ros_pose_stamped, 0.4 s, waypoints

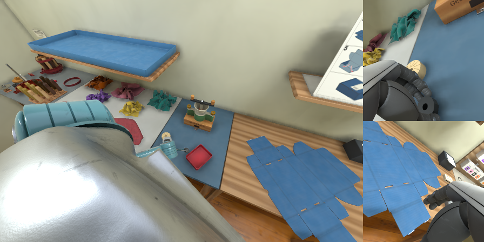R 385 -398 155, 0 0 -100, 100 0 0, 96, tips 15 -12 123, 21 106 124, 4 106 125. L 266 359 19, 0 0 -100, -44 -90 0, 30, tips 16 -23 125, 23 -67 125, 6 -69 126. Base. Head 47 50. Camera 82 56 699, 44 47 -77, 73 -68 0
right_pose: {position: {x: 0.3849, y: -0.3976, z: 0.1549}, orientation: {x: 0.707, y: 0.707, z: -0.001, w: 0.000}}
right_gripper: {position: 0.0960}
right_thumb: {thumb_x: 0.0150, thumb_y: -0.0120, thumb_z: 0.1231}
right_index: {index_x: 0.0212, index_y: 0.1056, index_z: 0.1243}
right_middle: {middle_x: 0.0040, middle_y: 0.1063, middle_z: 0.1253}
left_pose: {position: {x: 0.2658, y: 0.3585, z: 0.0186}, orientation: {x: 0.975, y: -0.224, z: -0.001, w: 0.001}}
left_gripper: {position: 0.0301}
left_thumb: {thumb_x: 0.0156, thumb_y: -0.0232, thumb_z: 0.1245}
left_index: {index_x: 0.0234, index_y: -0.0672, index_z: 0.1247}
left_middle: {middle_x: 0.0056, middle_y: -0.0695, middle_z: 0.1258}
base: {forward: 0.0000, left: 0.0000, turn_left: 0.000}
head: {pan: 0.819, tilt: 0.873}

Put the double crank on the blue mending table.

left_pose: {position: {x: 0.2804, y: 0.3602, z: 0.0647}, orientation: {x: 0.970, y: -0.245, z: 0.000, w: 0.001}}
left_gripper: {position: 0.0404}
left_thumb: {thumb_x: 0.0155, thumb_y: -0.0182, thumb_z: 0.1245}
left_index: {index_x: 0.0234, index_y: -0.0749, index_z: 0.1260}
left_middle: {middle_x: 0.0056, middle_y: -0.0758, middle_z: 0.1258}
head: {pan: 0.816, tilt: 0.872}
